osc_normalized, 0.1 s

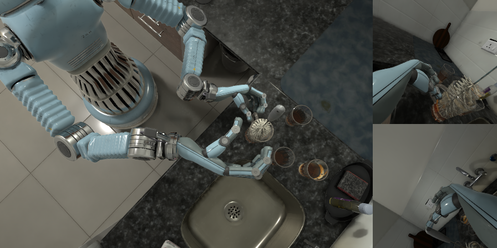R 731 144 1238, -4 99 15, 100 3 3, 69, tips 16 46 128, 25 132 127, 6 132 127, -11 133 123, -27 136 107. L 698 293 930, 91 -20 -36, -14 -97 17, 32, tips 16 -64 129, 25 -113 127, 6 -112 127, -11 -112 122, -28 -115 106. Camera 696 0 1790, -14 11 -98, 67 75 -1

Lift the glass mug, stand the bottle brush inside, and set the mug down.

[0.000, 0.000, 0.000, 0.000, 0.000, 0.000, -0.29, 0.000, 0.000, 0.000, 0.000, 0.000, 0.000, 0.000, 0.000, 0.000, 0.000, 0.000, 0.000, 0.000, 0.000, 0.000, -0.012, 0.004, 0.005, 0.000, 0.000, 0.000, 0.27, -0.001, 0.035, 0.002, 0.000, -0.032, 0.001, 0.000, -0.032, 0.000, 0.000, -0.034, 0.000, 0.003, -0.028, 0.000]
